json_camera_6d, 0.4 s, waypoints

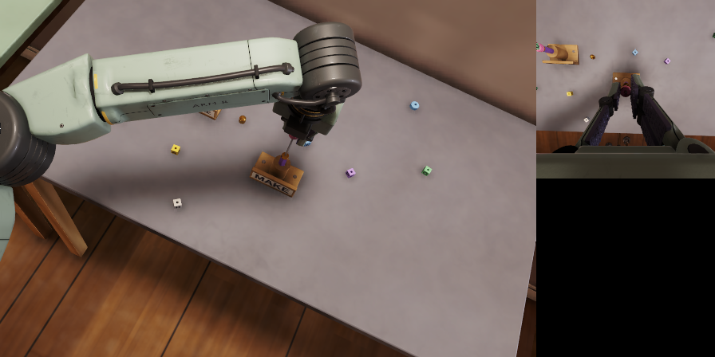R 47 -82 764, -7 17 98, 91 41 -1, 16. Camera 818, 17 -41 -89
{"arm": {"position": [0.047, -0.082, 0.764], "rotation": [0.403, -0.897, 0.185, 0.913, 0.408, -0.008], "gripper": 0.016}}

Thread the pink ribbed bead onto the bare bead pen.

{"arm": {"position": [0.046, -0.080, 0.767], "rotation": [0.402, -0.896, 0.186, 0.913, 0.408, -0.010], "gripper": 0.012}}
